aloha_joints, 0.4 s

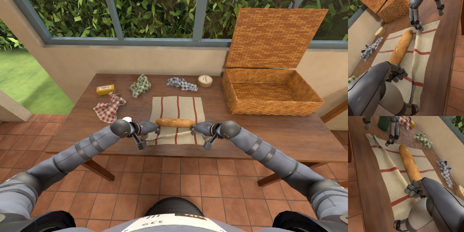R joints 22 42 -47 112 38 -57 10, 463 -134 40, 1 0 -100, 76 65 0, 70, tips 15 4 125, 21 89 125, 4 89 126, -12 90 122, -28 91 108. L joints 26 42 -51 110 41 -55 8, 465 121 40, 1 0 -100, -71 70 -1, 70, tips 15 -4 124, 21 -90 126, 4 -90 125, -13 -89 122, -28 -92 108. Torso joints 759. Base. Head 0 52. Camera 125 0 664, 62 0 -79, 0 -100 0
[0.450, 0.740, -0.897, 1.926, 0.712, -0.965, 0.135, 0.73, 0.015, -0.004, 0.124, 0.021, -0.090, 0.126, 0.004, -0.090, 0.125, -0.013, -0.089, 0.122, -0.028, -0.092, 0.108, 0.377, 0.736, -0.814, 1.948, 0.664, -0.998, 0.167, 0.73, 0.015, 0.004, 0.125, 0.021, 0.089, 0.125, 0.004, 0.089, 0.126, -0.012, 0.090, 0.122, -0.028, 0.091, 0.108, 0.759, 0.000, 0.000, 0.000, 0.001, 0.907]

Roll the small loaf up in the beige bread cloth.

[0.550, 0.767, -0.969, 1.848, 1.017, -0.916, -0.239, 0.74, 0.015, -0.004, 0.124, 0.022, -0.090, 0.126, 0.004, -0.090, 0.125, -0.013, -0.090, 0.122, -0.028, -0.092, 0.108, 0.482, 0.772, -0.889, 1.877, 0.948, -0.943, -0.187, 0.73, 0.015, 0.005, 0.125, 0.021, 0.089, 0.125, 0.004, 0.090, 0.126, -0.013, 0.089, 0.121, -0.028, 0.092, 0.109, 0.759, 0.000, 0.000, 0.000, 0.001, 0.907]
